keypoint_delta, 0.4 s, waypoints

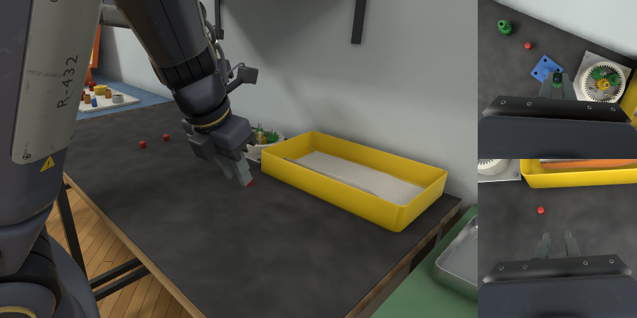R -5 264 522, 30 90 30, 70 0 -71, 27. L -54 230 848, 22 91 36, 85 1 -52, 16. Base. Camera 1144, 0 41 91, 100 1 0

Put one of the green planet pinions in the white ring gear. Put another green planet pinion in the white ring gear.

R500501489499499501499499501 L595500404485500510511500492
